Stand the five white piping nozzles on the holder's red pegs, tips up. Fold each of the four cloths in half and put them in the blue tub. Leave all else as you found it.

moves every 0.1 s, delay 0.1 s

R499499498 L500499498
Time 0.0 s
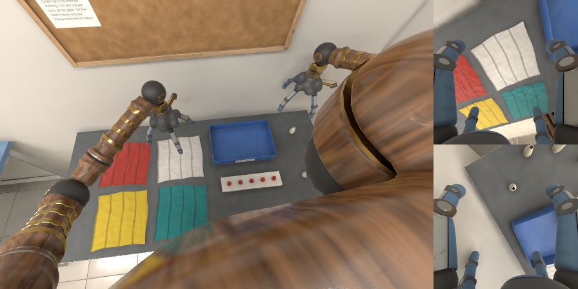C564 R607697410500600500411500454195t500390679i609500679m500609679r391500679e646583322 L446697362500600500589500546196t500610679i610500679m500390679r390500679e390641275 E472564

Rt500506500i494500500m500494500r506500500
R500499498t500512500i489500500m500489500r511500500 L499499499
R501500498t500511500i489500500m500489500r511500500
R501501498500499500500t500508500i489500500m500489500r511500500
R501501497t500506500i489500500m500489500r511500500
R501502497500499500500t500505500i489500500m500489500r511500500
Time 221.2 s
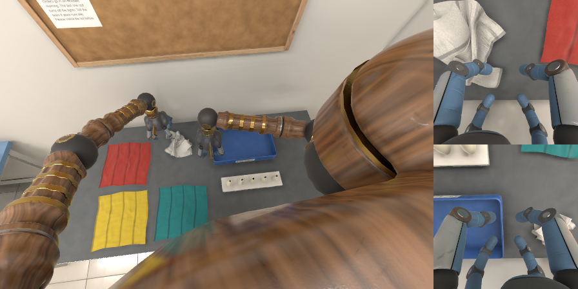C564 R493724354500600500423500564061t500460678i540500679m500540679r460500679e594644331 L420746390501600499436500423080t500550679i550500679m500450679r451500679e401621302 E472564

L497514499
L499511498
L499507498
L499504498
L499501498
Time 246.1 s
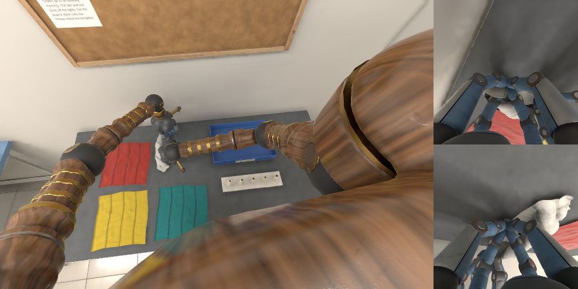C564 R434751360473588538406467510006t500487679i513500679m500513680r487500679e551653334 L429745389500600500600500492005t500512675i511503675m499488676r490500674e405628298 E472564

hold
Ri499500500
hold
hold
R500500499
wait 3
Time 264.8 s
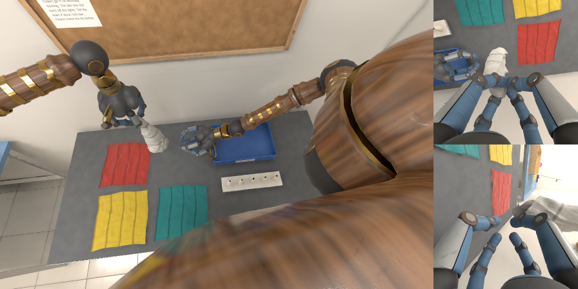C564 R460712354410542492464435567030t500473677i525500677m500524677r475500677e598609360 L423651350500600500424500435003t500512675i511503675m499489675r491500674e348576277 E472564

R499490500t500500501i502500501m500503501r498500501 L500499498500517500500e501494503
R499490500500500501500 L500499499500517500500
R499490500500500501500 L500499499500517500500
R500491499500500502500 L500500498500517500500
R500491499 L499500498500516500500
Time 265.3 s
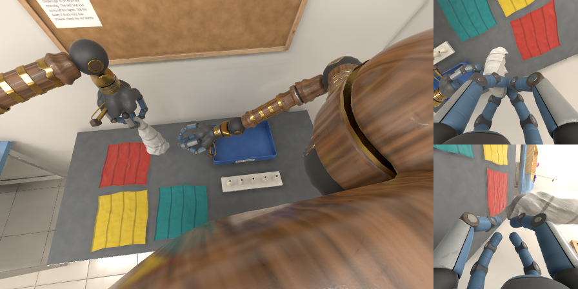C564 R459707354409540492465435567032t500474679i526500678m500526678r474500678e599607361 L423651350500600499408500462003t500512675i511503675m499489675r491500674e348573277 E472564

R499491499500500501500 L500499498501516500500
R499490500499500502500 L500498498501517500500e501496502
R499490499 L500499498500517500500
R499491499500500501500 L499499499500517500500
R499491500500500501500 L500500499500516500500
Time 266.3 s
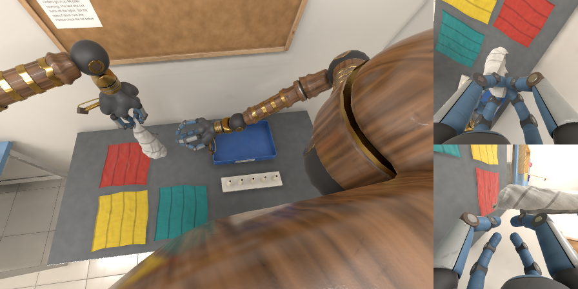C564 R459698355407535491469434568034t500473679i527500679m500527678r473500679e601602362 L423652350500600500403500525003t500511675i511503675m499489675r491500674e348571278 E472564

R499491500500500501500 L499499498500515500500
R499492500500500501500 L500499498500514500500e501497502
R499492499 L500499498500513500500
R499493499500500501500 L500499499500511500500
R499494499 L500499499500510500500
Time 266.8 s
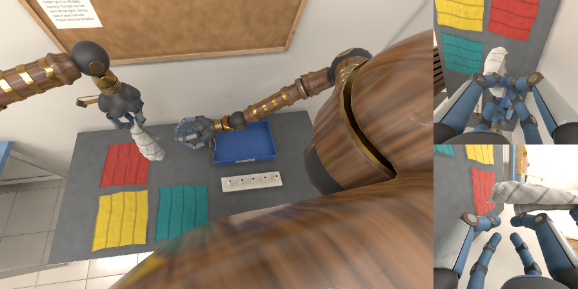C564 R458693356406533491470433568034t500473679i527500679m500527678r473500679e602601362 L423652350500600500414500551003t500511675i511503675m499489675r491500674e348570278 E472564

R499495499500500501500 L500499498500508500500
R500496499 L500499498500506500500
R500497499 L500499498500504500500
L500499498500503500500
hold
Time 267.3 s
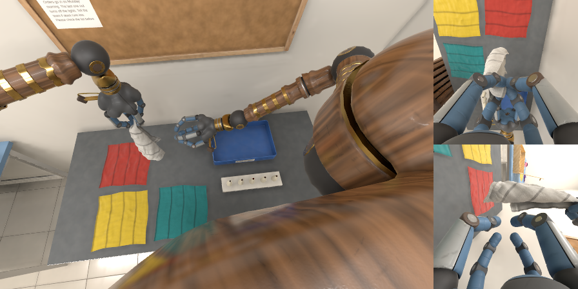C564 R458691356406532491471433568034t500473679i527500679m500527678r473500679e603600362 L423652350500600499422500563003t500511675i511503675m499489675r491500674e348569278 E472564

hold
hold
hold
R499499498
hold
hold
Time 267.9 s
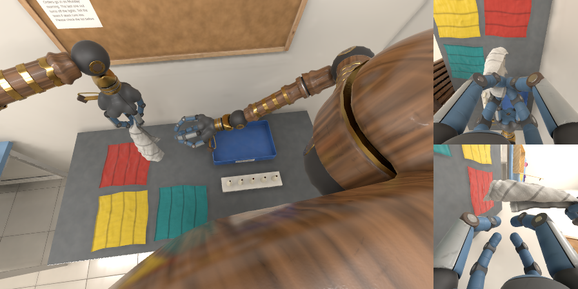C564 R458691356406532491471433568034t500473679i527500679m500527678r473500679e603600362 L423652350500600499423500563003t500511675i511503675m499489675r491500674e348569278 E472564

hold
hold
hold
R498499498
R496499497
R492499496500500501500
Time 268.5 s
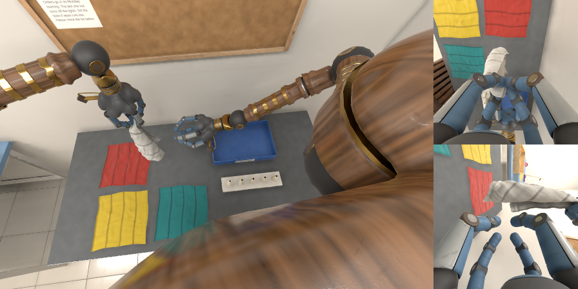C564 R458691356406532491471433568034t500473679i527500679m500527678r473500679e603600362 L423652350500600499423500563003t500511675i511503675m499489675r491500674e348569278 E472564

R489499495
R486499494
R483498493
R481498494
R481499494
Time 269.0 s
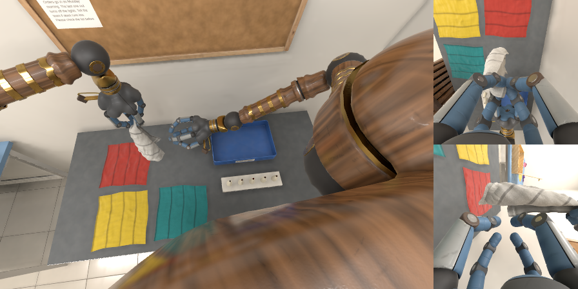C564 R451691354405531491472433569034t500473679i527500679m500527678r473500679e600605361 L423652350500600499423500563003t500511675i511503675m499489675r491500674e348569278 E472564

R481498495
R481498495
R482499496
R484499496
R487499497
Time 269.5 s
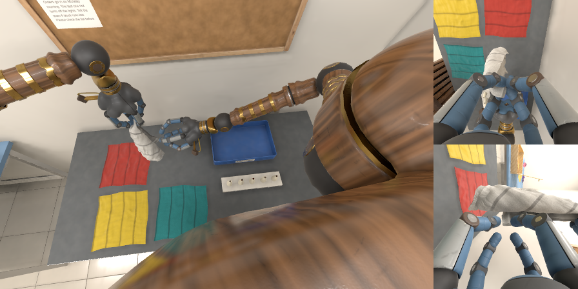C564 R441690352405531491472433569034t500473679i527500679m500527678r473500679e596612360 L423652350500600499423500563003t500511675i511503675m499489675r491500674e348569278 E472564

R489499498
R491500498
R492499498
R494499498
R497499498
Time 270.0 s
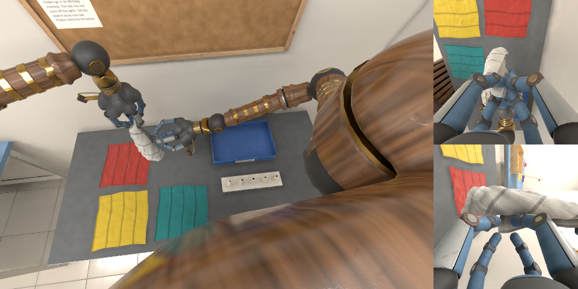C564 R435690352405531491472433568034t500473679i527500679m500527678r473500679e592616359 L423652350500600499423500563003t500511675i511503675m499489675r491500674e348569278 E472564

R499499498
hold
hold
R499500498t500502500i498500500m500498500r502500500
R498500497t500503499i496500499m500497499r504500499
R498499497t500509496i487500494m500487494r513500494
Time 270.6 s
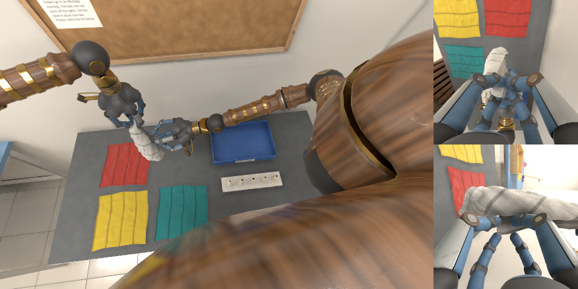C564 R434690351405531491472433569033t500474679i527500679m500527678r473500679e592617359 L423652350500600499423500563003t500511675i511503675m499489675r491500674e348569278 E472564

R498499497t500504500i497500500m500497500r503500500
Ri499500502m500499502r501500502
Rt500499501i501500501m500501501r499500501
Rt500508496i488500494m500488494r512500494
Rt500504501i497500501m500497501r503500501
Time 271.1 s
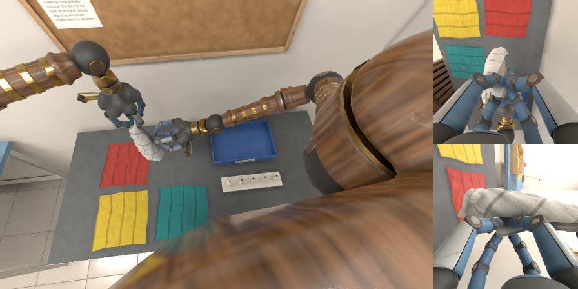C564 R433690351405531491472433568023t500479678i521500678m500521678r479500678e591618358 L423652350500600499423500563003t500511675i511503675m499489675r491500674e348569278 E472564

Rt500502502
Rt500500503i502500504m500502504r498500504
Rt500504500i497500501m500497501r503500501
Rt500506500i495500500m500495500r505500500
Rt500506500i494500500m500494500r506500500
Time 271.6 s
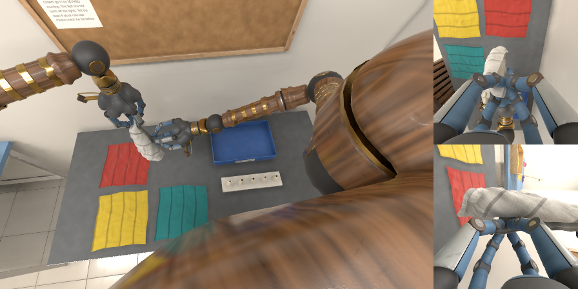C564 R433690351405531491472433568013t500484679i517500679m500517679r483500679e591618358 L423652350500600499423500563003t500511675i511503675m499489675r491500674e348569278 E472564

Rt500505500i494500500m500494500r506500500
Rt500506499i493500499m500494499r507499499
Rt500507499i491500500m501492499r509499500
Rt500509499i490500500m501490500r507499500
Rt500510498i489500498m501489499r504499497
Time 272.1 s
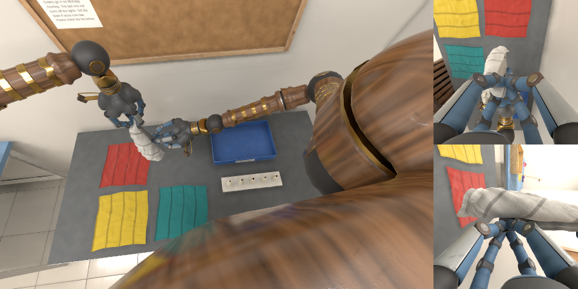C564 R433690351405531491472433568005t500489681i513500682m499513681r487501682e591618358 L423652350500600499423500563003t500511675i511503675m499489675r491500674e348569278 E472564

Rt500512496i486500495m501485495r513499495
Rt500517490i473501486m501474486r527497488
Rt500524484i461502477m501463477r539497479 L500499499
Rt500528482i457501473m501459473r543497474
Rt500527483
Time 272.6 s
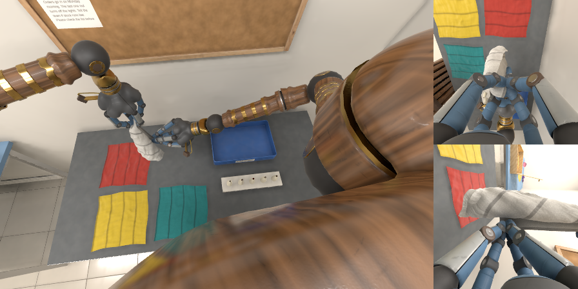C564 R433690351405531491472433568000t500492682i511499684m499512684r489502684e591618358 L423652350500600499423500563003t500511675i511503675m499489675r491500674e348569278 E472564

hold
hold
hold
hold
hold
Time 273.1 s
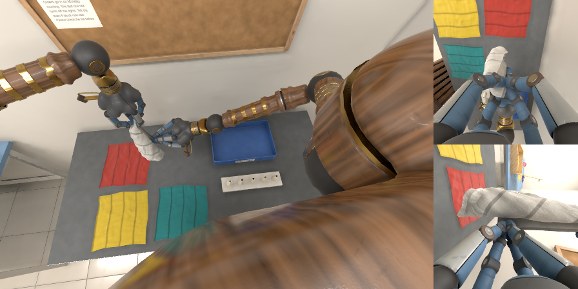C564 R433690351405531491472433568001t500491682i511499684m498512684r489502684e591618358 L423652350500600499423500563003t500511675i511503675m499489675r491500674e348569278 E472564

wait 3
R502498499
R505497499
R509495500
R512494500
R514494500
R514493499
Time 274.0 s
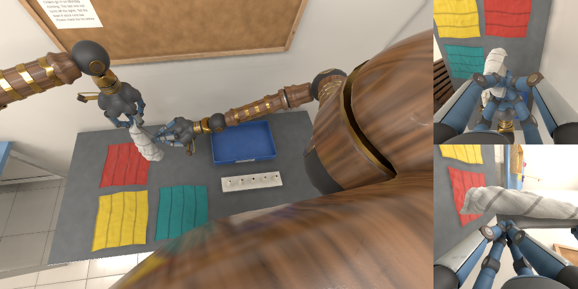C564 R437689351405531491472433568001t500491682i511499684m498512684r489502684e594616358 L423652350500600499423500563003t500511675i511503675m499489675r491500674e348569278 E472564

R514493500
R513494500
R509495499
R506496499
hold
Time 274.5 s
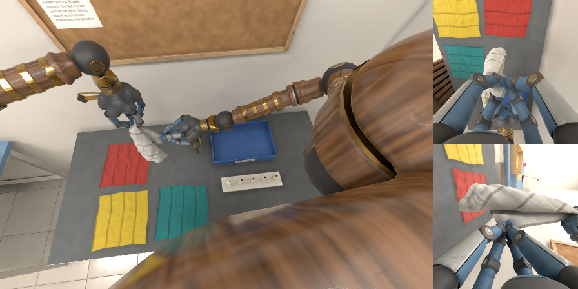C564 R443686352405531491472433568001t500491682i511499684m498512684r489502684e600610359 L423652350500600499423500563003t500511675i511503675m499489675r491500674e348569278 E472564

hold
hold
hold
hold
hold
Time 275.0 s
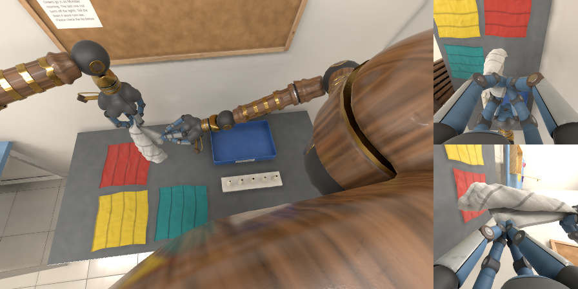C564 R444685352405531491472433568001t500491682i511499684m498512684r489502684e600609359 L423652350500600499423500563003t500511675i511503675m499489675r491500674e348569278 E472564

hold
hold
hold
hold
hold
hold
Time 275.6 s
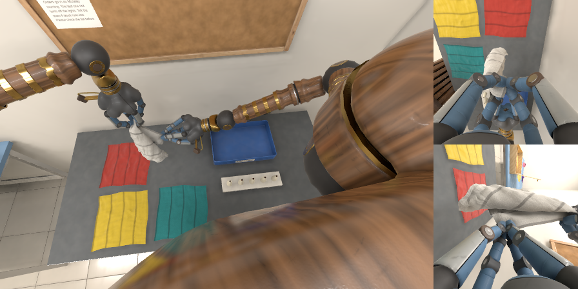C564 R444685352405531491472433568001t500491682i511499684m498512684r489502684e600609359 L423652350500600499423500563003t500511675i511503675m499489675r491500674e348569278 E472564

hold
hold
hold
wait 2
R501497498
R502494499501500498500
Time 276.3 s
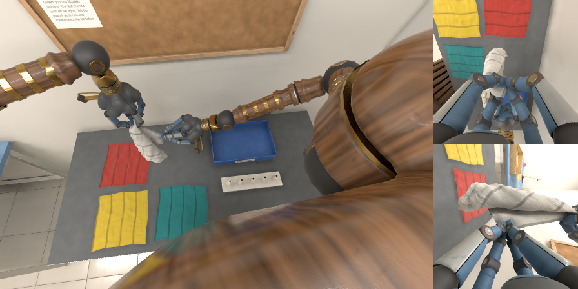C564 R444685352405531491472433568001t500491682i511499684m498512684r489502684e600609359 L423652350500600499423500563003t500511675i511503675m499489675r491500674e348569278 E472564

R503489499501500496500
R503485498500500495500
R504482498500500494500
R505479499501500493500e510494498
R505478499501500492500e510496497 Le500499500
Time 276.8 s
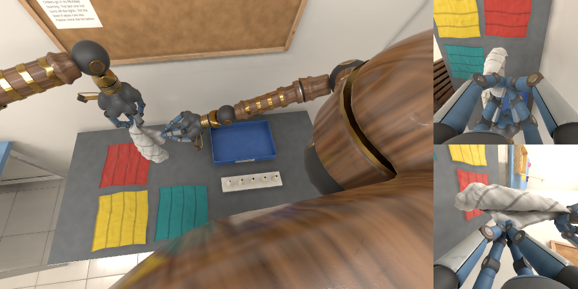C564 R446680352408538491467435568001t500491682i511499684m498512684r489502684e605607358 L423652350500600499423500563003t500511675i511503675m499489675r491500674e348569278 E472564

R505478499501500492500e508495498
R506478499501499492500e505492501
R506479499501500492500e503490503
R504481498501500493500e500488506
R503484498501500494500e498488508
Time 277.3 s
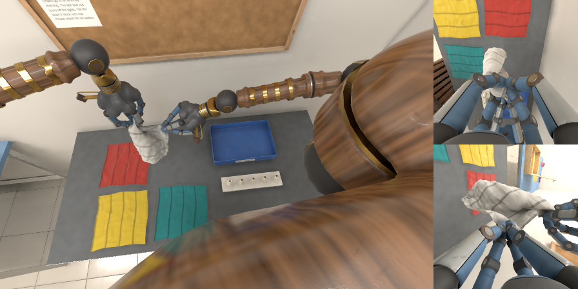C564 R450668353415551492457439567001t500491682i510499684m498512684r489502684e610604355 L423651350500600499423500563003t500511675i511503675m499489675r491500674e348569279 E472564

R502488498500500496500e497489508
R501492499500500498500e497492506
R500496498e497495504
Re497498503 L500500498
hold
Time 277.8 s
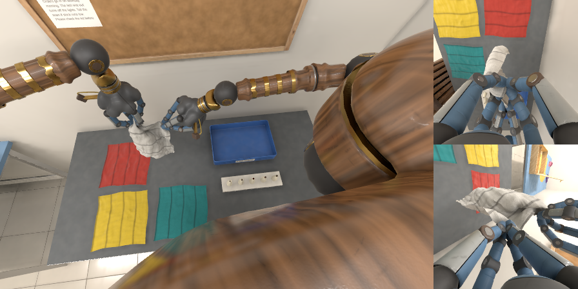C564 R451663353418557492453442566001t500491682i511499684m499512684r489502684e611600357 L423651350500600499423500563003t500511675i511503675m499489675r491500674e348569278 E472564

hold
hold
hold
hold
hold
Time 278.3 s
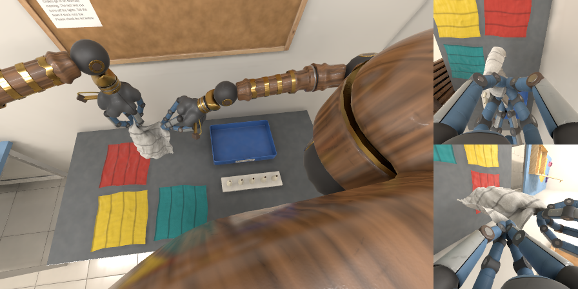C564 R451663353418557492453442566001t500491682i511499684m499512684r489502684e611600357 L423651350500600499423500563003t500511675i511503675m499489675r491500674e348569278 E472564

Lt500492495i485497490m501515489r513500491
Lt500507500i502497498m501498497r496500499
Lt500519503i521497503m501479503r477500504
Lt500523504i526497505m501475504r472500506
Lt500518504i524499505m501476505
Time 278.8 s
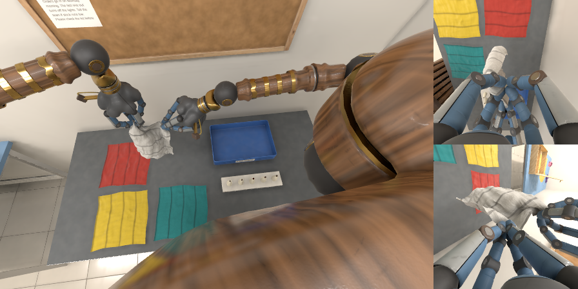C564 R451663353418557492453442566001t500491682i511499684m499512684r489502684e611600357 L423651350500600499423500563015t500519675i515501674m500484674r486501673e348569278 E472564

Li512500502m500488502
Lt500503500i504500500
Lm499500500
Lm500501500
hold
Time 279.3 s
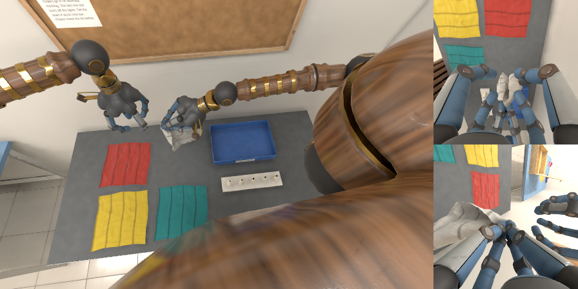C564 R451663353418557492453442566001t500491682i511499684m499512684r489502684e611600357 L423651350500600499423500563055t500537679i538500679m500462679r463500679e348569278 E472564

hold
hold
hold
hold
hold
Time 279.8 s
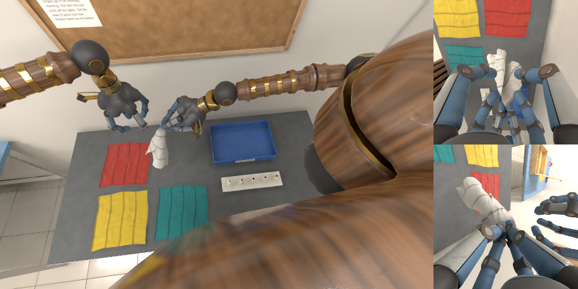C564 R451663353418557492453442566001t500491682i511499684m499512684r489502684e611600357 L423651350500600499423500563055t500537679i538500679m500463679r463500679e348569278 E472564

hold
hold
hold
R500499499500500499500 L497499498501500498500t500496500i496500500m500505500r506500500
R501498499500500498500 L494499498501500497500
